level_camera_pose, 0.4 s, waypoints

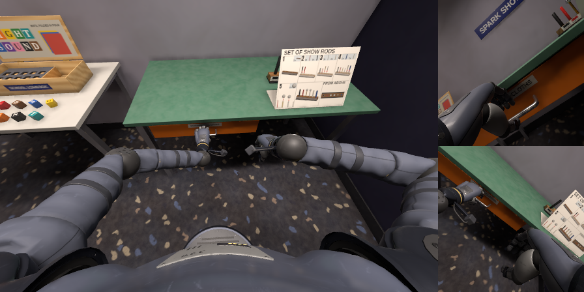R 169 512 325, 0 100 0, -8 0 100, 32, tips 15 23 124, 21 70 126, 4 71 125, -13 70 122, -27 73 109. L -72 649 543, -3 77 64, 5 64 -76, 28, tips 15 -25 124, 20 -68 125, 4 -68 125, -13 -69 121, -27 -71 109. Base. Head -3 54. Camera 1381, 0 81 58, 100 0 0
R542628331500600500492500600032t500500500i500500500m500500500r500500500l500500500 L482662386497577564505564424028t500500500i500500500m500500500r500500500l500500500 B500500500 E500500

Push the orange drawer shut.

R544629331500600503492497600059t500484500i500516500m500515500r500515500l500515500 L479660379497578563505563423056t500517500i501483500m500484500r500484501l500485500
